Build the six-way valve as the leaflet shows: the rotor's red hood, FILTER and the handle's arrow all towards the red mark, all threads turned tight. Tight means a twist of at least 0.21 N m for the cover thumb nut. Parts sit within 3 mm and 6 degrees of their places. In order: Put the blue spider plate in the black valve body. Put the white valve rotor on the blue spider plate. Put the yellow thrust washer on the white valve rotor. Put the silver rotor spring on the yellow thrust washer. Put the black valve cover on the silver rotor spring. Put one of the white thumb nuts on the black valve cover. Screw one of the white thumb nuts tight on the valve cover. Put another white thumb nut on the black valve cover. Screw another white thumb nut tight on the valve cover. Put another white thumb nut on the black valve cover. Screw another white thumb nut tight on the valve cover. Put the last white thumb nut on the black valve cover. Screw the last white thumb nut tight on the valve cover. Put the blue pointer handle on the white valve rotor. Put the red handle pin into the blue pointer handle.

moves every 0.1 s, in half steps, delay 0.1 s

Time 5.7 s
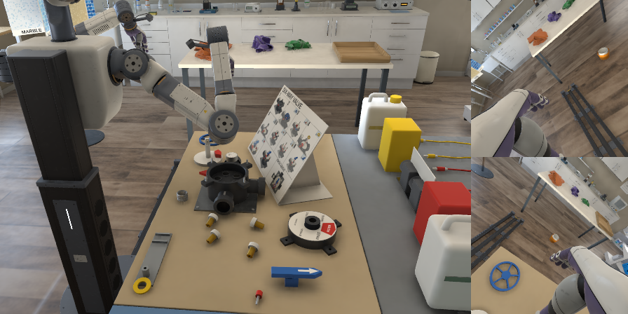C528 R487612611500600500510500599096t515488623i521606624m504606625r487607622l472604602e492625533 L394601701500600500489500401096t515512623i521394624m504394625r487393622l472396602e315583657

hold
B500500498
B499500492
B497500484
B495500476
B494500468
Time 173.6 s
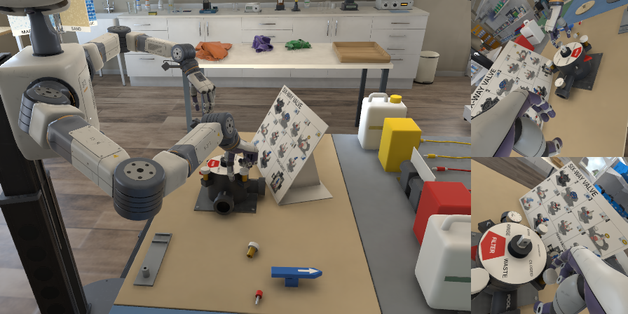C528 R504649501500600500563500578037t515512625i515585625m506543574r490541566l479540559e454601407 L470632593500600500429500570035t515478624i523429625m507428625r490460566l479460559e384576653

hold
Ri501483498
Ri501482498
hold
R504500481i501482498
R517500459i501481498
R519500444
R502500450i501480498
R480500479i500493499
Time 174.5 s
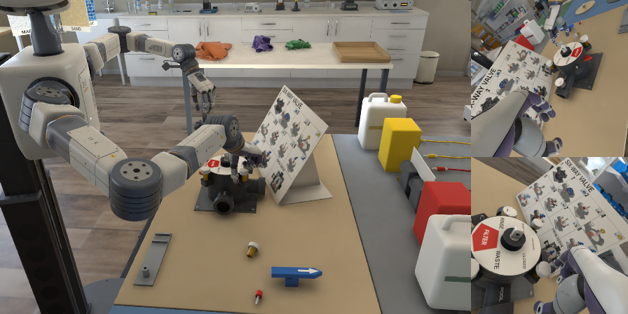C528 R507649494500600500564500577029t515512625i516569624m506543574r490541566l479540559e451600403 L470632593500600500429500570035t515478624i523429625m507428625r490460566l479460559e384576653

R462500513i499510502
R457502537i499514502e506498506
R458502552i500513501
R467502555i501515501
R492502544i500517501
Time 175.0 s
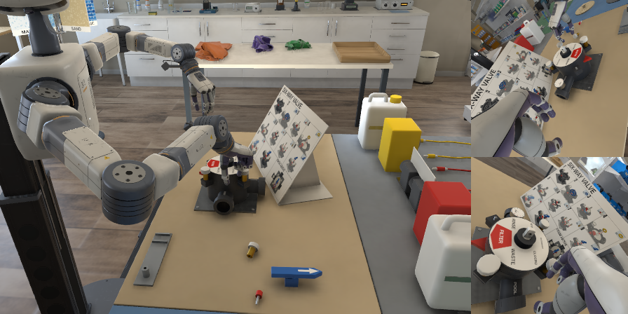C528 R498648499501600500564499577032t515512625i515574625m506543574r490541566l479540559e452601405 L470632592500600500429500570035t515478624i523429625m507428625r490460566l479460559e384576653

R518502520i500505500
R537500489i500499500
R541500478500490500500
R534500494500472500500
R527500509501460498500i498496500
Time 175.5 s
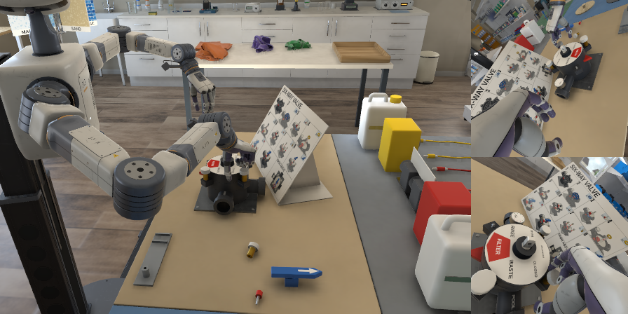C528 R504649501500600500559500580037t515512625i517585625m506543574r490541566l479540559e455601408 L470632593500600500429500570035t515478624i523429625m507428625r490460566l479460559e384576653

R518502517501460498500i498496500
R512502514500468500500t500510500i499501500
R506500510500478500500t500507500i501494500m500500499r500500499
R503498506500484500500t500502500i501496500m500501500r500499500
R502500504500490500500t500503500i500495500
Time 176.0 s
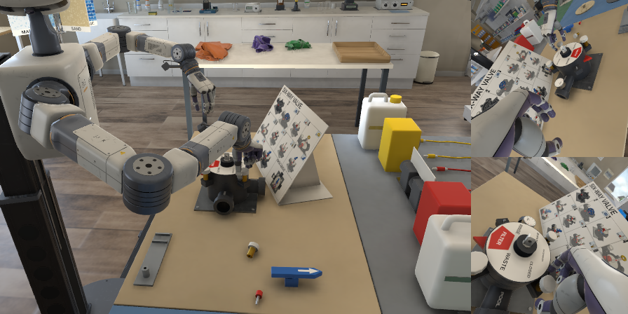C528 R507649504501600500535500594028t515519625i515579625m506543574r490541566l479540559e458601412 L470632593500600500429500570035t515478624i523429625m507428625r490460566l479460559e384576653

Rt500503500i500495500
R502500501500498500500
Rt500504500i500495500r500501500
Rt500505500i500495500m500499500
Ri500495500
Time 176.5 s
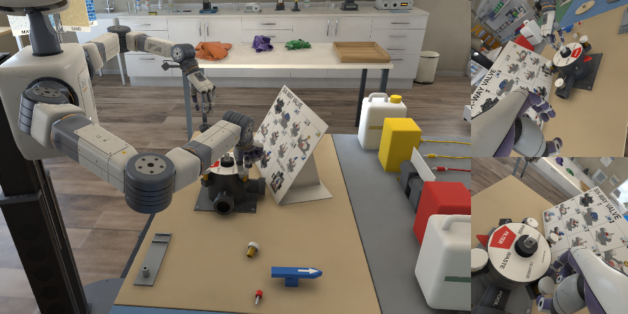C528 R508649505500600500531500595021t515522625i515572626m506544574r490540566l479540559e458601413 L470632593500600500429500570035t515478624i523429625m507428625r490460566l479460559e384576653

Rt500505500i500495500
Rt499500500i500495500
Ri500495500
Ri500494500
Rt501514497i501489497m500500499r500500499l500500499
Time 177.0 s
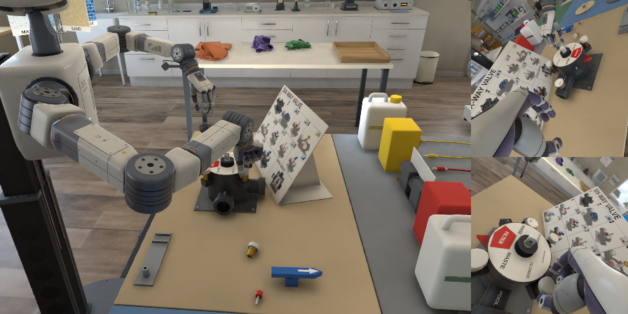C528 R508649505500600500531500595016t515524625i516566626m506543574r490540566l479540559e458601413 L470632593500600500429500570035t515478624i523429625m507428625r490460566l479460559e384576653

Rt502526492i503478492m500500497r500500497l500500497
Rt503535487i505470486
Rm500500497r500500497
Rt504534487i506469486m500500497r500500497l501501498
Rm500500497l501501498
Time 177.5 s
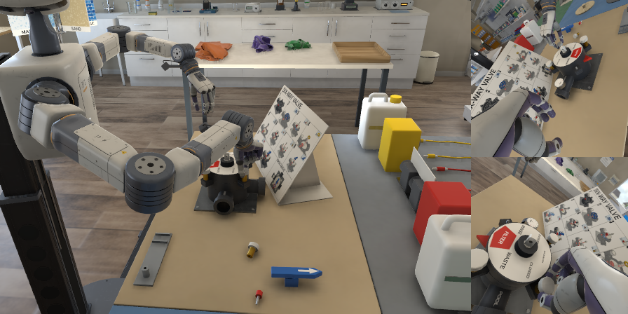C528 R508649505500600500531500595012t515526624i516564625m506543571r490540563l479540556e458601413 L470632593500600500429500570035t515478624i523429625m507428625r490460566l479460559e384576653

Rm500500497r500500497l501501498
Ri506470486m500500497r500500497l500500498
hold
Rm500500497r500501497l500500498
R500500500500508500500
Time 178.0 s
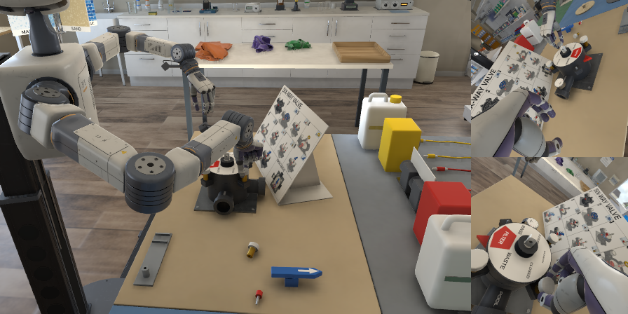C528 R508649505500600500531500595012t515526624i515564625m506543566r490540559l479540553e458601413 L470632593500600500429500570035t515478624i523429625m507428625r490460566l479460559e384576653

R500500500500524500500
R500500500500536500500m500501498r500501499l500501499
R500500500500542500500
R500500500500542500500
R500500500500542500500m500501499r499501499
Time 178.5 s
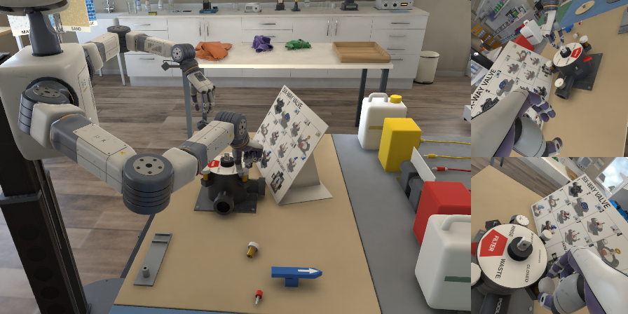C528 R508649505500600500554500584013t514526624i515564625m506544563r490542557l478542551e457601411 L470632593500600500429500570035t515478624i523429625m507428625r490460566l479460559e384576653

R500500500500542500500e502500504
R500500500500542500500
R500500500500542500500
R500500500500542500500
R500500500500542500500
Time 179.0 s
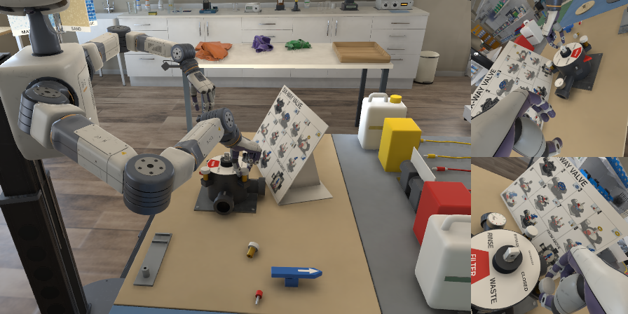C528 R508649505500600500581500559013t512527624i515564625m506545562r490542556l478542551e458603413 L470632593500600500429500570035t515478624i523429625m507428625r490460566l479460559e384576653

R501500498500542500500t509534487
R501500498500542500500
R501500498500542500500
R501500498499542502500e515506530
R499500497499544502500t512534487
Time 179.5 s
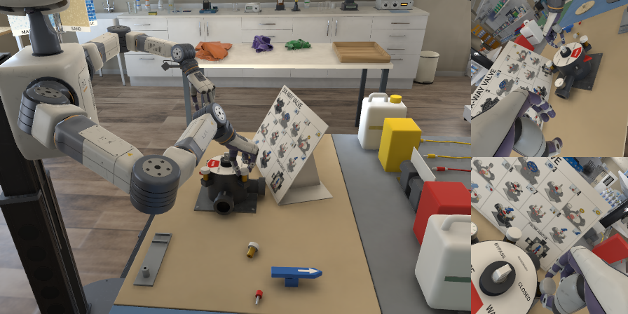C528 R508649505500600500597500526013t509527624i516564625m506545562r490542556l478542551e461606419 L470632593500600500429500570035t515478624i523429625m507428625r490460566l479460559e384576653

R499500497497544501500
R499500497498544499500t515534487i505471487
R498500499500538500500
R497500498499528502500t517534487
R498500496499518502500
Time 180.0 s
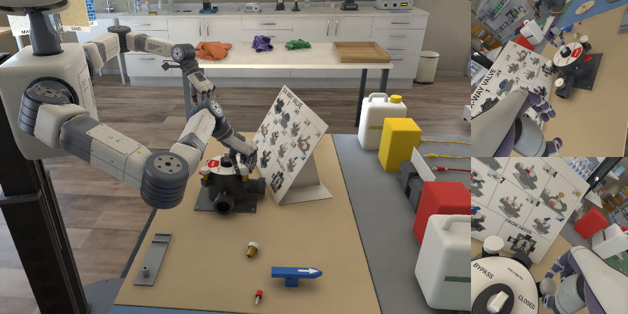C528 R508649505501600500600500491012t507527624i515563625m506545562r490542556l478542551e464608427 L470632593500600500429500570035t515478624i523429625m507428625r490460566l479460559e384576653

R497500498499514502500t518534486
R498500499500496500500
Rt519535486
R498500499500496500500
hold
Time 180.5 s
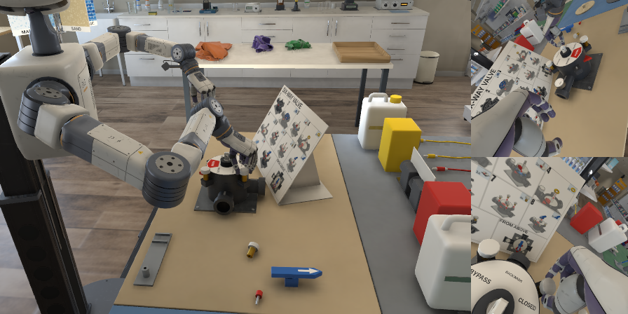C528 R508649505501600500599499489012t508527624i515563625m506545562r490542556l478542551e464608427 L470632593500600500429500570035t515478624i523429625m507428625r490460566l479460559e384576653

Rt519535486i505472488
Rt513522494i503482494 L500500500
Rt502504499i500497499
Rt499498500i499502500
Rt500496500i499503500
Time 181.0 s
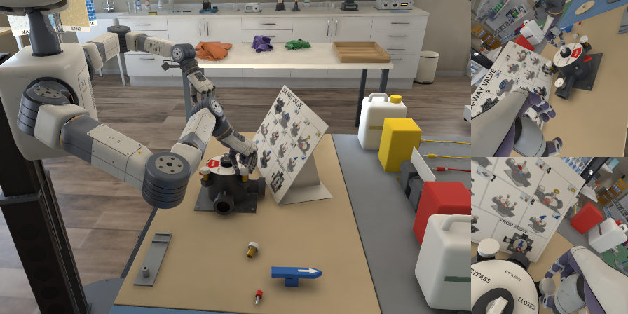C528 R508649505500600500599500489015t508526624i516565625m506545562r490542556l478542551e464608427 L470632593500600500429500570035t515478624i523429625m507428625r490460566l479460559e384576653

R500500500t502492500i499507500m500499502r500499501l500499501
Rt505490500i499511500m500499506r501497503l500498504
Rt505494500i499509500r500498506l500499503
Rt505499500i500504500m500500506l501498503
Rm500500506r500500503l501499504
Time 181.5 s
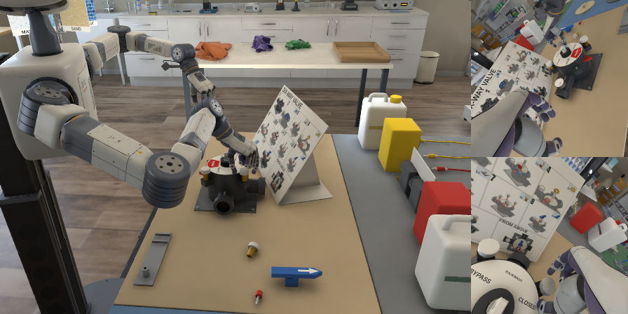C528 R508649505500600500599500488029t513517624i515576626m506544569r490540561l478540555e464608427 L470632593500600500429500570035t515478624i523429625m507428625r490460566l479460559e384576653

Ri500499500r500500502l501499504
R500494500m500500504r500500502
R500480500r500500502
R500468500r500500502l500500501
R500466500r500500502
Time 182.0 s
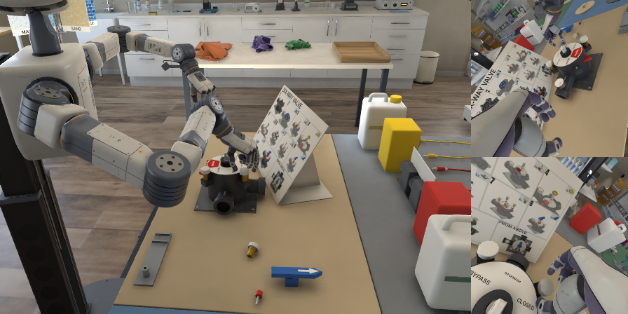C528 R508645505500600500599500488027t515518624i515576626m506544574r490540564l479539559e464607427 L470632593500600500429500570035t515478624i523429625m507428625r490460566l479460559e384576653

R500474500
R500484500
hold
hold
hold
R502496480495502504500t500499501i500501500 L497500512
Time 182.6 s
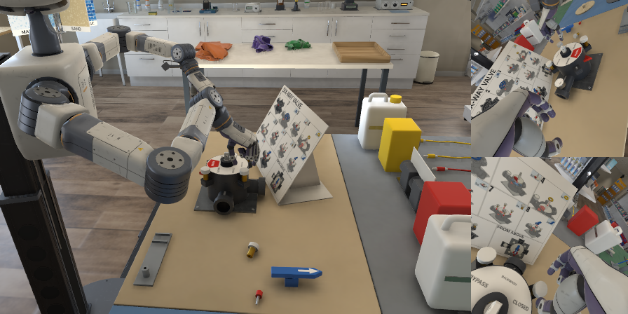C528 R508642505500600500599500488027t515518624i515576626m506544574r490540566l478539559e465606427 L470632593500600500429500570035t515478624i523429625m507428625r490460566l479460559e384576653

R507490457488504509500 L494500529
R512482425477506515500e499464474 L490500545
R513480403469508521500e498458468 L487500550
R514484385465510524500 L488500544
R515498381466510526500 L492500533
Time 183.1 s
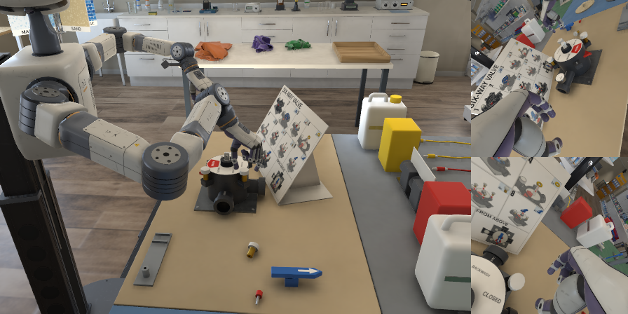C528 R510638488488598483598509483028t515517625i515576626m506544574r490540566l478539559e464598421 L468632602500600500429500570035t515478624i523429625m507428625r490460566l479460559e378577654

R515520388469508526500 L497500517
R514542401471508522500
R512572417474508520500
R511592427478506517500
R507596437482504515500e492524498
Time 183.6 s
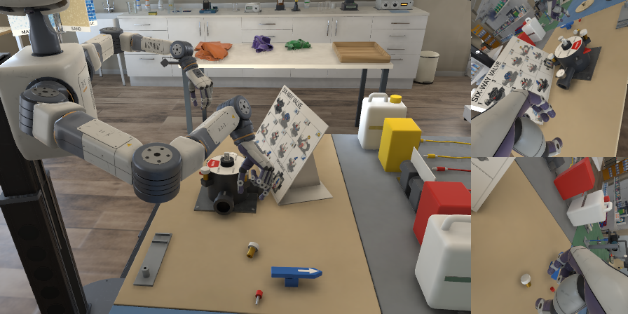C528 R512648461467586461593523471028t515517625i515576626m506544574r490540566l478539559e461600416 L467632605500600500429500570035t515478624i523429625m507428625r490460566l479460559e376578654

R507584449485504510500e495520501
R505564468490502506500
R502546485
R500524496
R500508500500500500500
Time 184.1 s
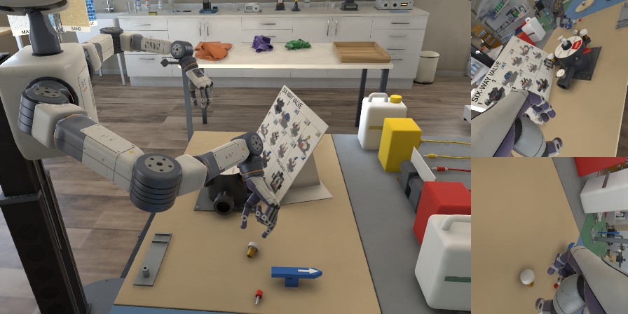C528 R513665451460579454591527467028t515517625i515576626m506544574r490540566l478539559e460604417 L467632605500600500429500570035t515478624i523429625m507428625r490460566l479460559e376578654

hold
hold
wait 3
R500498500
hold
hold
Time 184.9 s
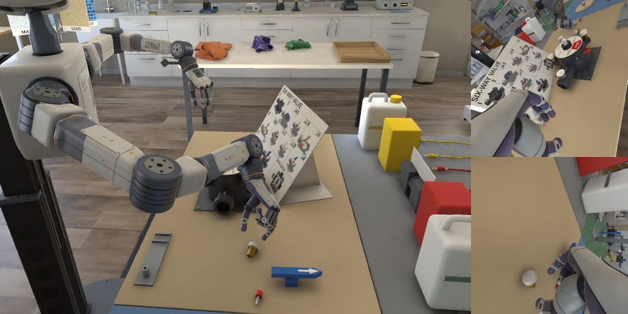C528 R513665451460579454591527467028t515517625i515576626m506544574r490540566l478539559e460604417 L467632605500600500429500570035t515478624i523429625m507428625r490460566l479460559e376578654

hold
R500516500
R500534500
R498548499
R500552500
R500542500
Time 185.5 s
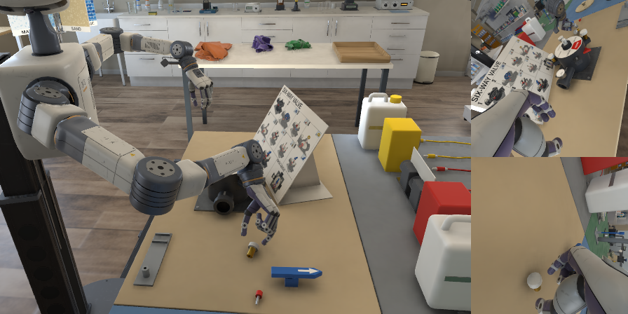C528 R513672451460579454590527467028t515517625i515576626m506544574r490540566l478539559e460608419 L467632605500600500429500570035t515478624i523429625m507428625r490460566l479460559e376578654

R499528502
R500512500
R500504500
hold
Rt500507499i500495500
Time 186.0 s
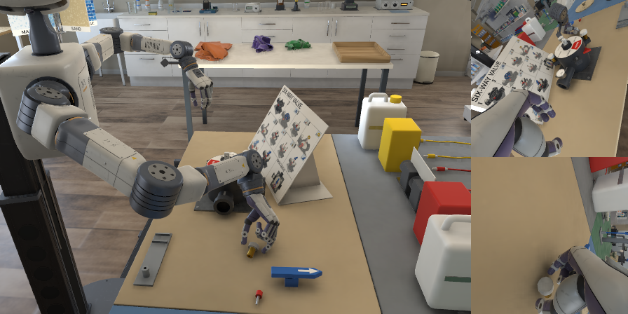C528 R513677451460579454591527467028t515517625i515576625m506544574r490540566l478539559e460610420 L467632605500600500429500570035t515478624i523429625m507428625r490460566l479460559e376578654

hold
Ri500495500
Rt500504500i500495500
Ri500495500
Rt500503500i500494500
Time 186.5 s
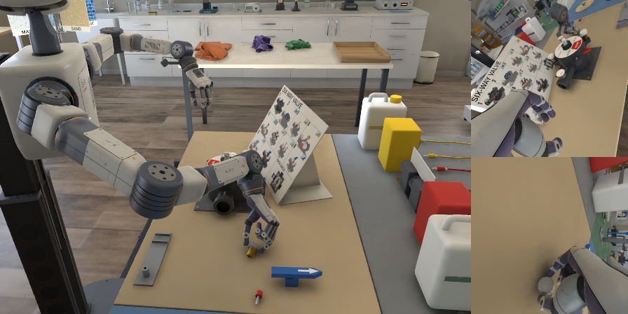C528 R513677451460579454591527467017t515525624i515569626m506544574r490540566l478539559e459610419 L467632605500600500429500570035t515478624i523429625m507428625r490460566l479460559e376578654

R500500500t500504500i500494500
Ri500499500
Ri501496499
Rt501508498i502490497m500500497r500501498l501501498
Rt501513496i502485495r500500497
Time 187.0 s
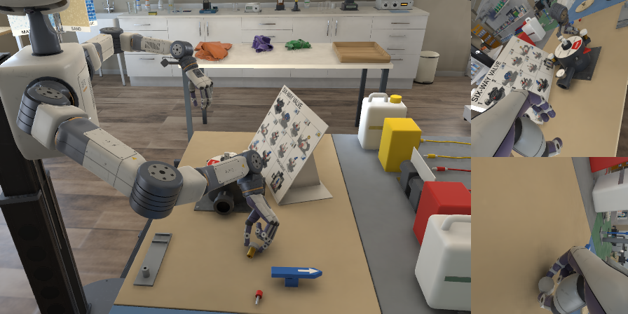C528 R513677451460579454591527467014t515526625i515566625m506544574r490540565l479539559e459610419 L467632605500600500429500570035t515478624i523429625m507428625r490460566l479460559e376578654

Rt502514496m500500497l501500497
Rt502515496i502486496m500500497r500500497l500500498
Rm500500497r500500497l500500498
Rm500500497l500500498
Rm500500497r500500497l501501498
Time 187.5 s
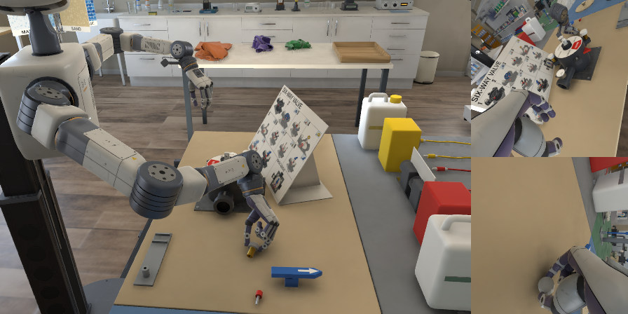C528 R513677451460579454591527467013t515527624i515565625m507544568r490540561l479540555e459610419 L467632605500600500429500570035t515478624i523429625m507428625r490460566l479460559e376578654

hold
Rm500500497r500501497l500501498
R500492500
R500480500m500500497r500501498l500500498
R496462502503500499500
R490446508505496499500e500474481
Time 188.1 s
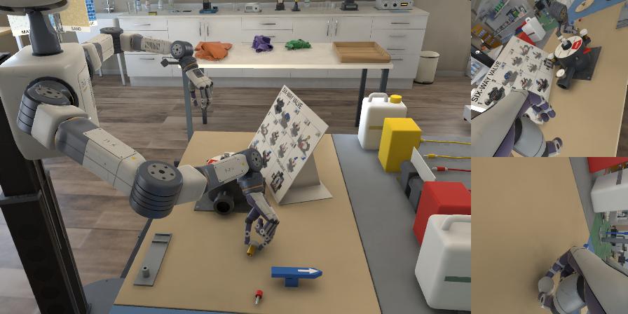C528 R513674451460580455591527467013t515527624i515565625m507544564r490541557l479541552e459608418 L467632605500600500429500570035t515478624i523429625m507428625r490460566l479460559e376578654

R477430519509490496500m500501499r499501499l500501499e493466468
R459418529516484496500e485466459
R445406542521478496500e480468456
R439398548524474495500e478464455 L498500499
R435394550525472494500e480464460
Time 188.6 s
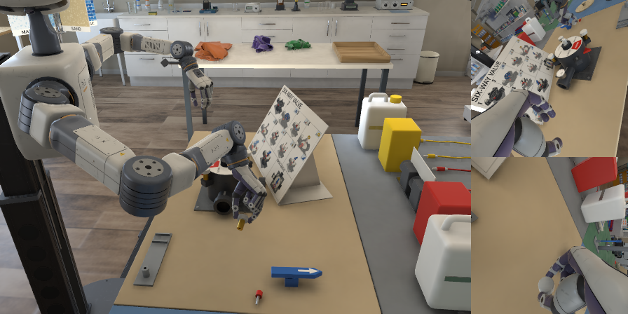C528 R503653460470587461595526486014t515527624i515565625m507545563r490542556l478542551e456600408 L467632605500600500429500570035t515478624i523429625m507428625r490460566l479460559e376578654

R435394550526474495500e481468465
R437402556528472496500e483470469
R440414562532468498500
R441428572536464503500
R447446582541460506500
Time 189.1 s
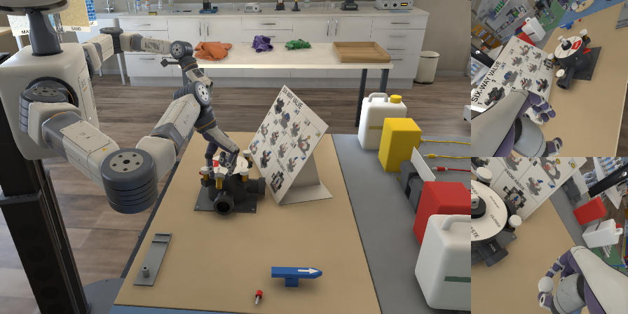C528 R488630476482596479596522518014t515527624i515565625m507545563r490542556l478542551e452593402 L467632605500600500429500570035t515478624i523429625m507428625r490460566l479460559e376578654

R451466594546456509500
R458484603548450512500
R464498611551448516500
R475512613549450520500
R490526615547450523500e521550543
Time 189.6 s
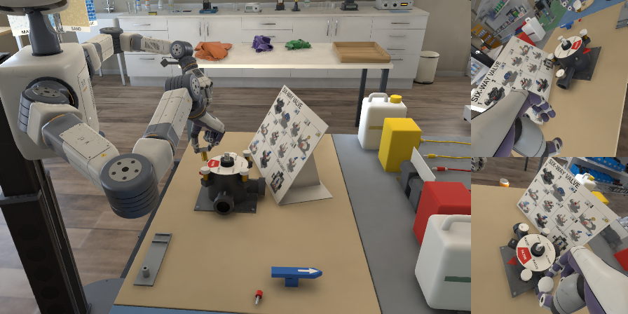C528 R477626503474596509576515564014t515527624i515565625m507545563r490542556l478542551e453599405 L467632605500600500429500570035t515478624i523429625m507428625r490460566l479460559e376578654

R505538614545452526500
R519548613541454529500
R528556610536458530500
R529556596530464527500
R523548579524470521500
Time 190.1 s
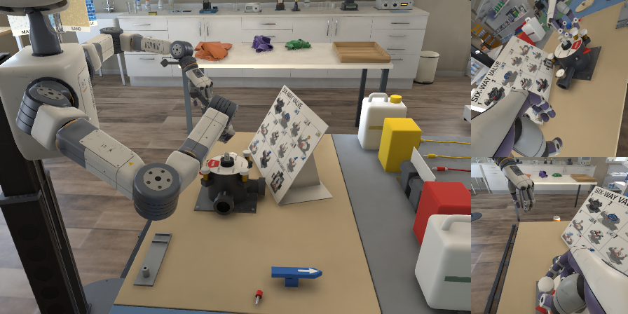C528 R480637531444580522542504591014t515527624i515565625m507545563r490542556l478542551e461615426 L467632605500600500429500570035t515478624i523429625m507428625r490460566l479460559e376578654

R516538551515480514500
R508532526508490507500
R502526508
hold
hold
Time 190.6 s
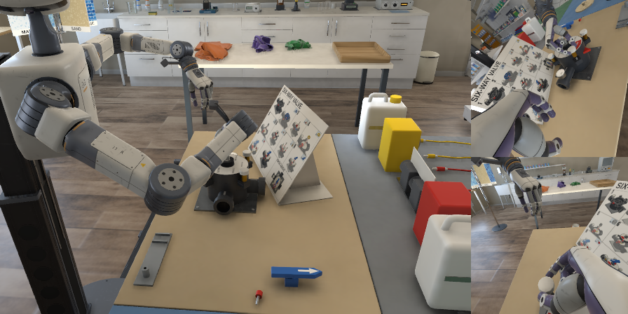C528 R482644538437574522533500594014t515527624i515565625m507545563r490542556l478542551e461621436 L467632605500600500429500570035t515478624i523429625m507428625r490460566l479460559e376578654

hold
R502504501
R502508501498500499500
R500510500
R500512500498500499500
R500514500
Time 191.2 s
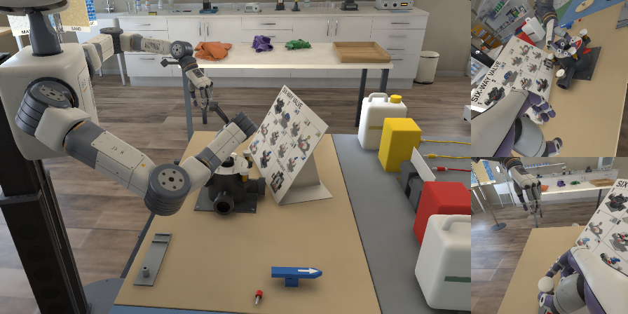C528 R482646538437575522533500594014t515527624i515565625m507545563r490542556l478542551e461621436 L467632605500600500429500570035t515478624i523429625m507428625r490460566l479460559e376578654

R500514500
R500510500
hold
hold
Rt501507499i501493499
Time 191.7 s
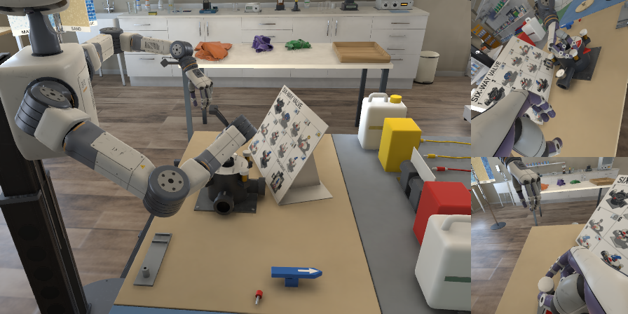C528 R482648538438575522533500594016t515525624i516566625m507545563r490542556l478542551e461622436 L467632605500600500429500570035t515478624i523429625m507428625r490460566l479460559e376578654

Rt500499500i500499500
Rt500498500i500502500
Rt500496500i500504500
R500500500t500490500i500511500m500499503r500499502l500499501
Rt500486500i500514500m500499507l501497503
Rt500490500m500498507r500499506l501498505
Rt500496500m500499507
hold
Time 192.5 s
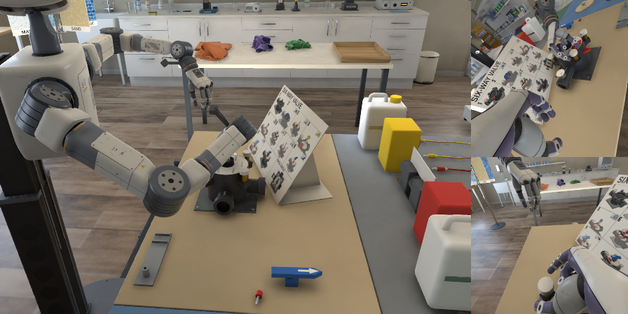C528 R482648538437575521533501594035t515512624i515580625m507543570r490540560l479539555e461622437 L467632605500600500429500570035t515478624i523429625m507428625r490460566l479460559e376578654

Rm500500503r500500502l500500502
R499498502495500488500r500500502
R495496501488500465500l500500502
R490494501482500448500r500500502
R488494500481500445500r500500502l501500502
